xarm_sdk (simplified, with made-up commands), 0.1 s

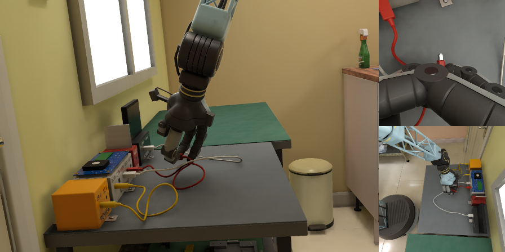R 822 -178 861, 18 -44 -88, -68 -70 22, 2, tips 0 -14 164, 30 -54 61, 0 12 172, -30 19 178. Camera 1006 782 1126, -22 -96 -20, -97 24 -10
arm.set_servo_cartesian([821.7, -178.1, 861.4, 166.0, -25.2, -38.0])
arm.set_gripper_position(13)
arm.move_thumb(0.0, -14.0, 164.1)
arm.move_index(30.3, -54.1, 60.6)
arm.move_middle(0.0, 11.7, 172.3)
arm.move_ring(-30.3, 18.7, 178.1)

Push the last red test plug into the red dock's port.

arm.set_servo_cartesian([818.4, -183.3, 878.3, 173.2, -23.8, -41.0])
arm.set_gripper_position(0)
arm.move_thumb(0.0, -4.7, 159.3)
arm.move_index(30.3, -53.0, 60.4)
arm.move_middle(0.0, -2.8, 165.4)
arm.move_ring(-30.3, 19.2, 178.2)
